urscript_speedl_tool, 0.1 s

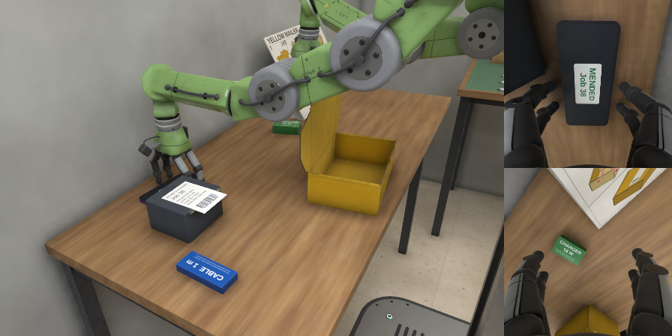R 144 376 1187, -7 100 5, 95 5 29, 126, tips 18 -74 147, 18 74 147, -18 74 147, -18 -74 147. L -212 496 840, 0 100 0, -78 0 62, 93, tips 18 54 147, 18 -55 147, -18 -55 147, -18 55 147. Base. Camera 512, -2 48 87, 100 5 0

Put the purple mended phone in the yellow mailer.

speedl(in_tool([0.000, 0.000, 0.000, 0.00, 0.00, 0.00]), a=5) # right
rq_move(0) # right
set_thumb([0.000, 0.000, 0.000]) # right
set_index([0.000, 0.000, 0.000]) # right
set_middle([0.000, 0.000, 0.000]) # right
set_ring([0.000, 0.000, 0.000]) # right
speedl(in_tool([0.000, 0.000, 0.000, 0.00, 0.00, 0.00]), a=5) # left
rq_move(69) # left
set_thumb([0.000, -0.015, 0.000]) # left
set_index([0.000, 0.017, -0.003]) # left
set_middle([0.000, 0.012, 0.000]) # left
set_ring([0.000, -0.012, 0.000]) # left
set_base([0.000, 0.000, 0.00])
